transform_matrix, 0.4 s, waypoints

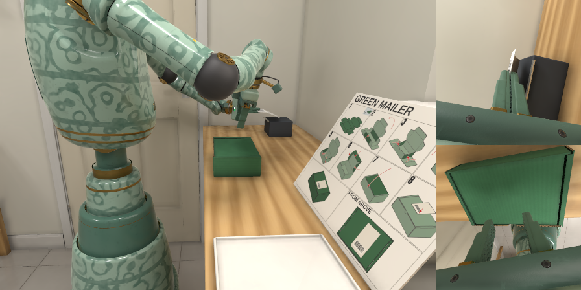R 419 -65 159, -14 27 -95, -11 -96 -26, 40. L 612 341 118, 83 -56 -4, -4 1 -100, 0. Base. Camera 188 -922 346, 17 94 -29, 98 -18 0
right matrix: 0.984 -0.111 -0.139 0.419 -0.070 -0.960 0.272 -0.065 -0.164 -0.258 -0.952 0.159; gripper: 0.040
left matrix: -0.560 -0.039 0.828 0.612 -0.829 0.010 -0.560 0.341 0.014 -0.999 -0.038 0.118; gripper: 0.000
base: 0.000 0.000 0.000

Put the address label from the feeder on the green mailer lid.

right matrix: 0.984 -0.111 -0.139 0.419 -0.070 -0.960 0.271 -0.065 -0.163 -0.257 -0.953 0.159
left matrix: -0.560 -0.005 0.829 0.532 -0.829 0.003 -0.560 0.256 0.000 -1.000 -0.006 0.130
